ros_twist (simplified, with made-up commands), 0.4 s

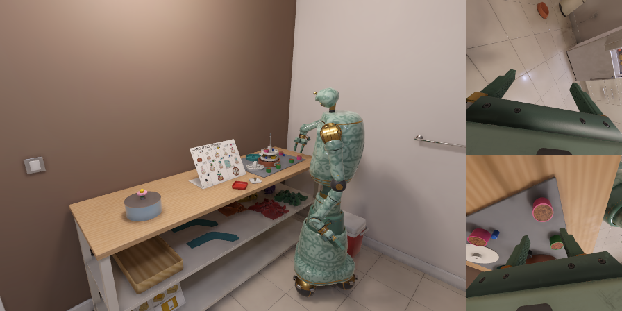R 274 -506 952, 19 27 -94, -83 57 0, 60. L -77 325 589, -75 26 -60, -18 80 57, 110. Base. Camera 128 1799 1621, 31 -90 -30, -95 -32 0

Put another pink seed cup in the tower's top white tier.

right_twist: {linear: {x: -0.037, y: -0.025, z: -0.027}, angular: {x: 0.02, y: 0.00, z: 0.04}}
right_gripper: {position: 0.060}
left_twist: {linear: {x: 0.000, y: 0.000, z: 0.000}, angular: {x: 0.00, y: 0.00, z: 0.00}}
left_gripper: {position: 0.110}
cmd_vel: {linear: {x: 0.000, y: 0.000}, angular: {z: 0.000}}
